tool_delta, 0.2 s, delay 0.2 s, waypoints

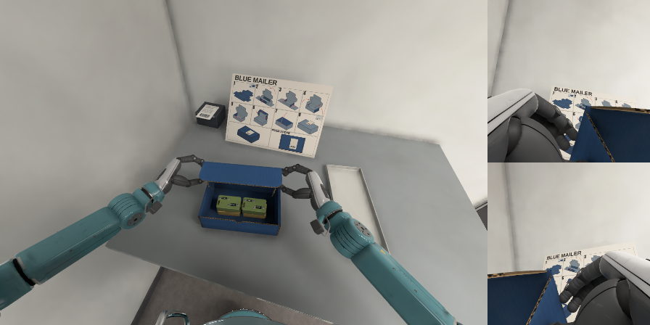R 119 470 353, -75 43 50, 30 -46 84, 26, tips 16 26 124, 21 68 126, 4 67 125. L -125 472 384, 85 44 30, 8 46 -89, 27, tips 16 -26 125, 21 -69 126, 4 -67 126. Base. Head 0 48. Camera 645, 0 75 67, 100 0 0

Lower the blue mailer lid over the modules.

R481449502487504480499t502499501i500498500m500500500 L482551502514506520497t500499500i500505499m500499500 B500500500
